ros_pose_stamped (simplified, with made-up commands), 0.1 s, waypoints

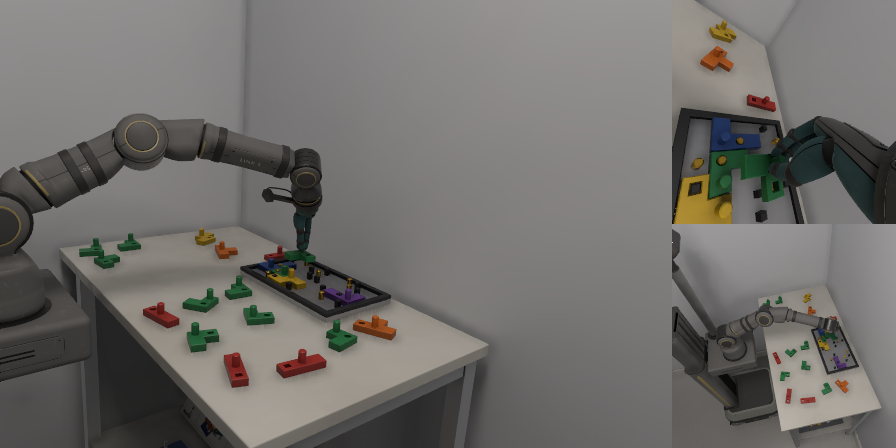R 644 -54 84, -3 -3 -100, 72 70 -4, 6, tips 13 30 104, 20 48 105, 6 49 105. Base. Camera -58 -972 435, 64 73 -25, 76 -64 7
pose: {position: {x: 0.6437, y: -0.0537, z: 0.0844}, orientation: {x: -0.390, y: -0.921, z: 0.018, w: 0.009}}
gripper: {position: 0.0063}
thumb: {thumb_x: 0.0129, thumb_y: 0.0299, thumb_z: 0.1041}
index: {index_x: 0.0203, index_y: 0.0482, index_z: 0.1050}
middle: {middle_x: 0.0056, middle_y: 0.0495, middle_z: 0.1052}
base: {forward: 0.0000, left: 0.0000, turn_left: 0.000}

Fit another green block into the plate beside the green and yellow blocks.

pose: {position: {x: 0.6458, y: -0.0602, z: 0.0765}, orientation: {x: -0.378, y: -0.926, z: 0.018, w: 0.008}}
gripper: {position: 0.0000}
thumb: {thumb_x: 0.0128, thumb_y: 0.0357, thumb_z: 0.1023}
index: {index_x: 0.0193, index_y: 0.0476, index_z: 0.1046}
middle: {middle_x: 0.0053, middle_y: 0.0457, middle_z: 0.1039}
base: {forward: 0.0001, left: 0.0007, turn_left: 0.000}
